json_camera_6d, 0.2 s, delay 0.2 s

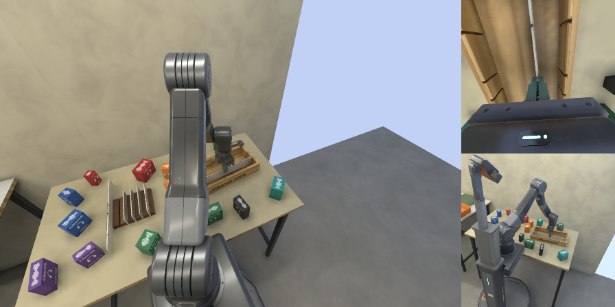R -29 83 942, 0 72 70, 51 60 -62, 2. Base. Camera 769, 0 -72 -70
{"arm": {"position": [-0.029, 0.083, 0.942], "rotation": [0.859, -0.357, 0.367, 0.513, 0.599, -0.616], "gripper": 0.002}, "base": [0.000, 0.000, 0.000]}

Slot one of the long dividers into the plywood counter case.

{"arm": {"position": [-0.030, 0.084, 0.943], "rotation": [0.858, -0.357, 0.369, 0.513, 0.597, -0.616], "gripper": 0.016}, "base": [0.000, 0.000, 0.000]}
